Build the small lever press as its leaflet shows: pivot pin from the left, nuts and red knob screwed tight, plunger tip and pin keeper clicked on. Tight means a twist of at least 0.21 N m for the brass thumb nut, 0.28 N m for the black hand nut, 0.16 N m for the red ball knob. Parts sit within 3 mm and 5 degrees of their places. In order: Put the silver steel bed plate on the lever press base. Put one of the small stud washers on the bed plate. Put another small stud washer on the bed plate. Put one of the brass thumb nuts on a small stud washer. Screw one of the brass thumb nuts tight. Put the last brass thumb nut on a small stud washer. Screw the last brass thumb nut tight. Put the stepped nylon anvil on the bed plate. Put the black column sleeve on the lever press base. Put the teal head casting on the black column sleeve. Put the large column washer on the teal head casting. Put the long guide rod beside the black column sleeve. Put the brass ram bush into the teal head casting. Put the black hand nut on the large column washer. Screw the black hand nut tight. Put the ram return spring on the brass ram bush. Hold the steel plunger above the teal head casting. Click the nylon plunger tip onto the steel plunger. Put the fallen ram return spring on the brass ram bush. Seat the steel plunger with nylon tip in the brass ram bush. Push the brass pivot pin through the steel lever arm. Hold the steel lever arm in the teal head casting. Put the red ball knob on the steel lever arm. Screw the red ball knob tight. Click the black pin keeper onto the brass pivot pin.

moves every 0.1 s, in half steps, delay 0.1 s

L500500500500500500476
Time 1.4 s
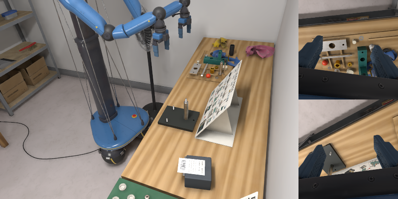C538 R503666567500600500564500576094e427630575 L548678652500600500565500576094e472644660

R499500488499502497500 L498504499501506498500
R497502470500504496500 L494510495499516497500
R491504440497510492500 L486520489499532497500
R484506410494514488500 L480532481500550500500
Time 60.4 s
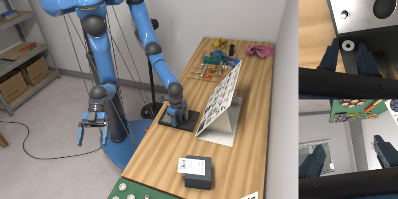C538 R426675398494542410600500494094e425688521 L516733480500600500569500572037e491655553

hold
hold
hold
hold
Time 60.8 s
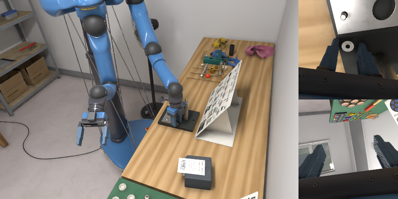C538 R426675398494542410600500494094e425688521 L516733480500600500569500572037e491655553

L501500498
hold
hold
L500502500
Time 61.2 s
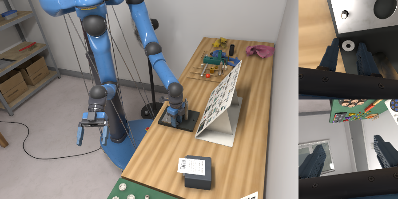C538 R426675398494542410600500494094e425688521 L516733480500600500569500572037e491654553

L499504502
L499504502502500501500
L499504502
hold
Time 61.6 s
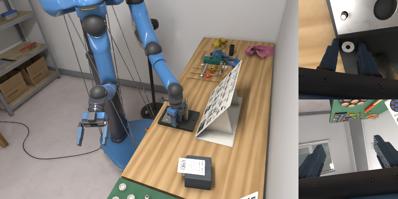C538 R426675398494542410600500494094e425688521 L516733480500600500569500572036e491653553

hold
L500502500500500500464
hold
hold
hold
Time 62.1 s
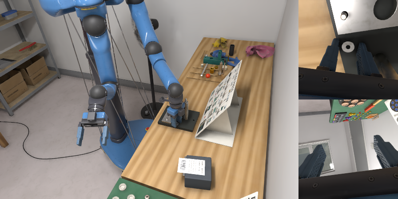C538 R426675398494542410600500494094e425688521 L516733480500600500569500572033e491653552

hold
hold
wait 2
L500490500
L500476500
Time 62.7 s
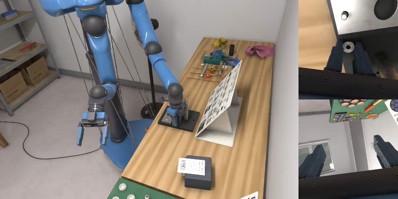C538 R426675398494542410600500494094e425688521 L516733480500600500569500572023e491653552

L500454500
L496442503500498500500
L488446507500490500500
L475460515502480501500
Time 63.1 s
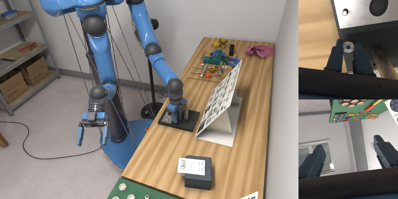C538 R426675398494542410600500494094e425688521 L516725480500600500569500573023e490657555

L458490522502468501500
L447516527502460501500
L455524525500464500500
L469520518499476502500
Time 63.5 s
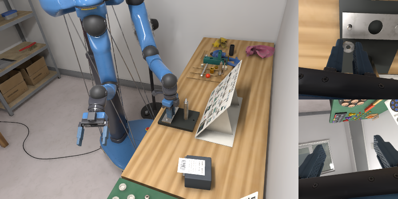C538 R426675398494542410600500494094e425688521 L508721484499600501551500586023e485664560

L484512510501488503500
hold
hold
L500506500
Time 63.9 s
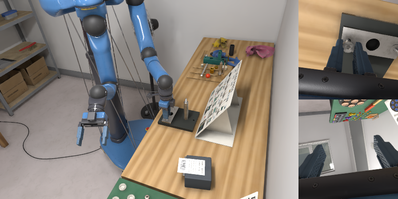C538 R426674398494542410600500494094e425688521 L503724486498600501540500592023e483666563

L498512499
L498516499
L498516499498500499500
L500518500
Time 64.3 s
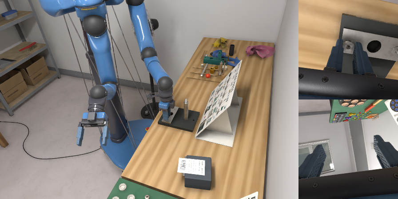C538 R426675398494542410600500494094e425688521 L503727486498600501540500592023e483666563

L500520500
L500526500
L498520499500500500500
hold
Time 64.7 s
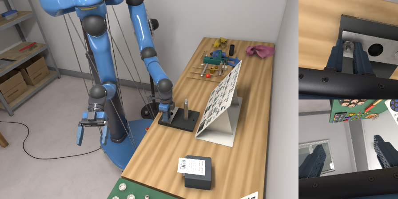C538 R426675398494542410600500494094e425688521 L503730486499600501540500592023e483666563

hold
hold
L500498500
hold
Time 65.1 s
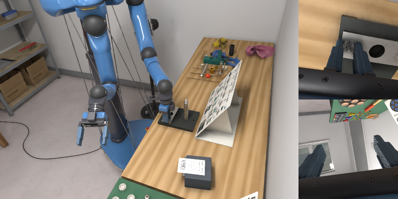C538 R426674398494542410600500494094e425688521 L503731486499600500540500592023e483666563

hold
hold
L500500500500500500514
hold
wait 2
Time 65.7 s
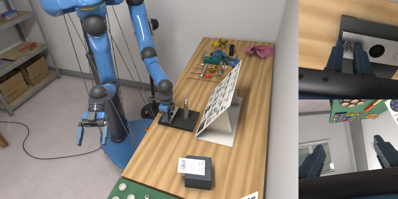C538 R426674398494542410600500494094e425688521 L503731486499600501540500592023e483666563

hold
hold
L499494502
L499484502
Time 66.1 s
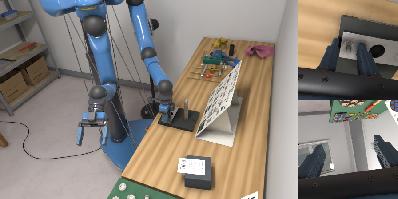C538 R426675398494542410600500494094e425688521 L503731486499600501540500592037e483666563

L503472504
L511458514
L524456534
L545468559
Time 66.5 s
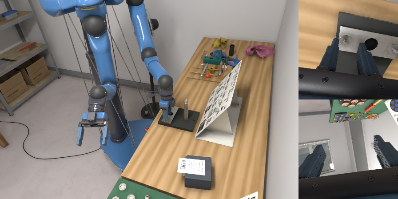C538 R426675398494542410600500494094e425688521 L505723489499600500540500592037e483668565

L561484581
L570496594
L575500598
L574502600
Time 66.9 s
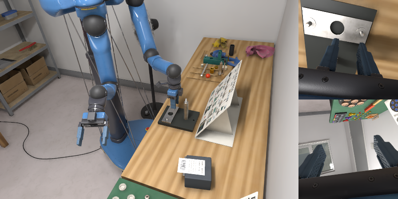C538 R426675398494542410600500494094e425688521 L518720507499600500540501591037e486675577

L574502600
L576502601
L576500599501498498500
L576500601
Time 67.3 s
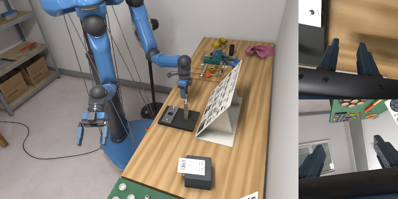C538 R426675398494542410600500494094e425688521 L534720529499600500540501592037e489681590

L576500601
L575502598
L575502598
L576500601
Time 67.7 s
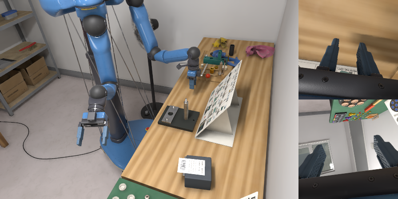C538 R426675398494542410600500494094e425688521 L550721551499600500540501592037e491683600

L576500601
L575500598
L576500599
L576502599
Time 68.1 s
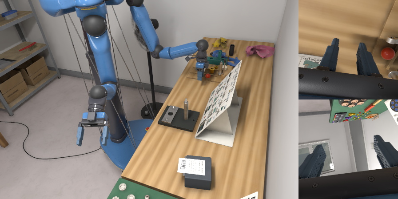C538 R426675398494542410600500494094e425688521 L566720573499600500540501592037e496683606

L575504598
L576504599
L576504599
L576506599
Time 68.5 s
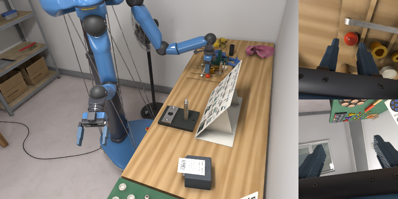C538 R426675398494542410600500494094e425688521 L583721595499600500540501592037e505680611

L575506598
L570506594
L561504581
L545502559
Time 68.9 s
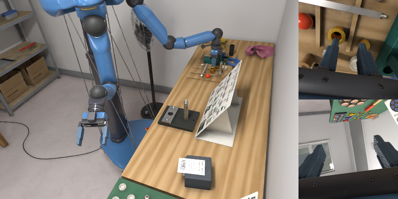C538 R426675398494542410600500494094e425688521 L598723616499600500539501592037e517673618

L527502535
L513500515
hold
hold
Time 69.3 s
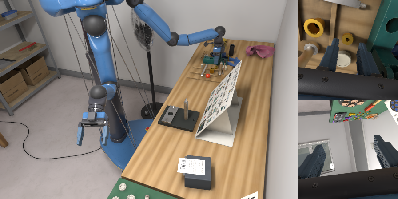C538 R426675398494542410600500494094e425688521 L603723623500600500540500592037e523669621

hold
L501514498
L501528498500498500500
L501540498
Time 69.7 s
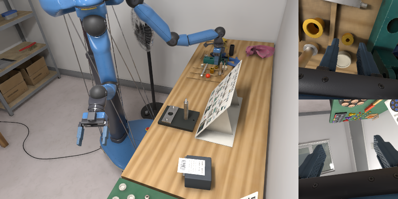C538 R426675398494542410600500494094e425688521 L603726623500600500539500592037e523669621

L501544498
L501534498
L500520500
hold
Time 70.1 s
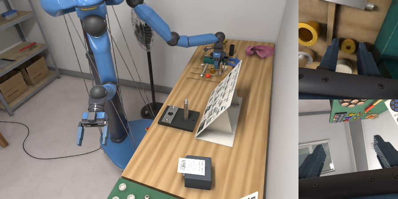C538 R426675398494542410600500494094e425688521 L604734623500600500539500592037e524669621

L497502501
hold
L500500500
L500500500500500500464
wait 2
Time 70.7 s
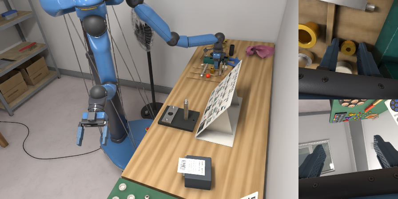C538 R426675398494542410600500494094e425688521 L603734623500600500539500592037e524669621

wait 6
L500498500
hold
hold
L500484500
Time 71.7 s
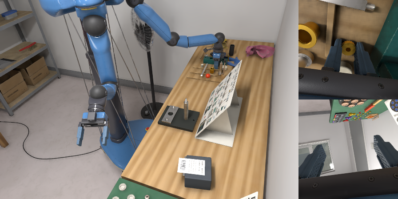C538 R426675398494542410600500494094e425688521 L603734623500600500539500592027e524669621

L500468500
L494452495
L485442484
L467450462
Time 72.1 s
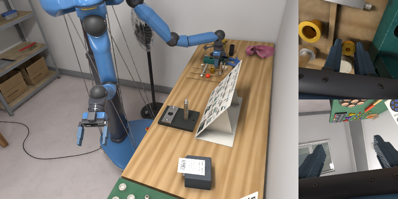C538 R426675398494542410600500494094e425688521 L603728622500600500539500592027e523670621

L448470437
L432486416
L422496404
L418502403
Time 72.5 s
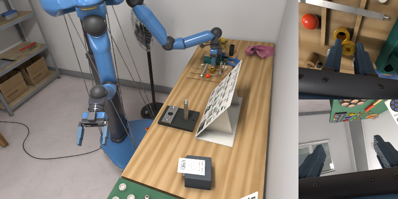C538 R426675398494542410600500493094e425688521 L593720609500600500539500592027e514676616

L418502403
L418502403
L419502401
L419502401
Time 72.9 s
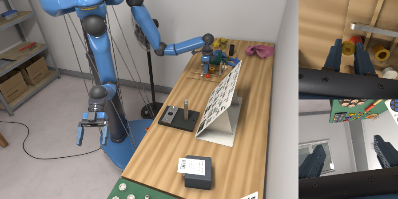C538 R426675398494542410600500493094e425688521 L575720588500600501539499592027e501681610

L419502401
L417502400
L416502402
L418502403
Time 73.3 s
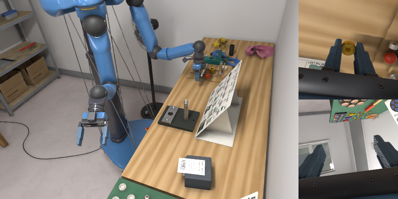C538 R426675398494542410600500493094e425688521 L557721565500600501539499592027e492684605

L419502401
L419502401
L419502401
L419502401498502499500
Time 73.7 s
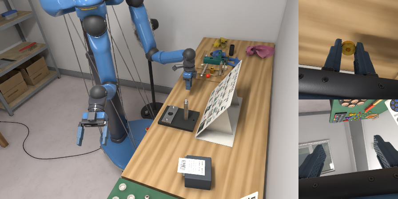C538 R426675398494542410600500493094e425688521 L540721544500600501539499592027e487684600

L419502401
L422502404
L429506412499500502500
L447508434
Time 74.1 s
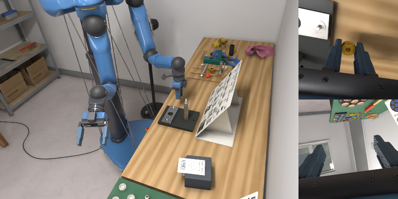C538 R426675398494542410600500493094e425688521 L523721522501600501540499592027e485681590

L466508459
L483506481
hold
hold
